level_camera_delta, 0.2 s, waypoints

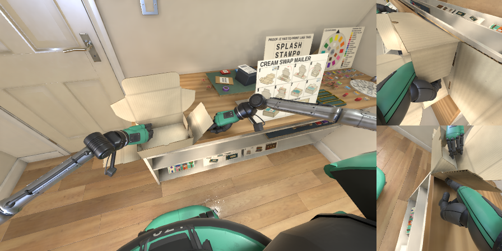R 156 490 351, -5 100 0, -100 -5 5, 0, tips 27 84 87, 33 142 99, 5 40 64, -9 38 58, -21 38 55. L -212 482 340, -31 61 72, -95 -22 -22, 1, tips 21 -67 111, 15 -96 125, 3 -69 122, -13 -59 116, -29 -95 107. Base. Head -14 45. Camera 1308, 2 78 63, 100 -3 0

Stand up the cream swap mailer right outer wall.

R500500500500500500500t501500500i494504495m500500500r500500501l501499501 L499500501494499502499t499489492i503502501m501508497r501505497l501501500 B500500500 E500500
